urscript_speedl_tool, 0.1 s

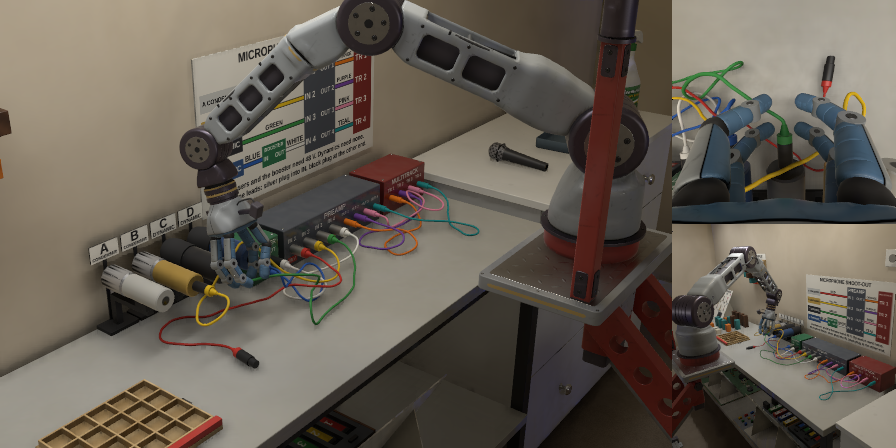R -161 750 1436, 28 94 -21, -62 1 -78, 24, tips 19 -20 146, 18 20 147, -18 20 146, -18 -20 147. Base. Camera 866, 0 41 91, 100 0 0

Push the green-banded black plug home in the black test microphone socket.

speedl(in_tool([0.000, 0.000, 0.000, 0.00, 0.00, 0.00]), a=5)
rq_move(206)
set_thumb([0.000, 0.000, 0.000])
set_index([0.000, 0.000, 0.000])
set_middle([0.000, 0.000, 0.000])
set_ring([0.000, 0.000, 0.000])
set_base([0.000, 0.000, 0.00])
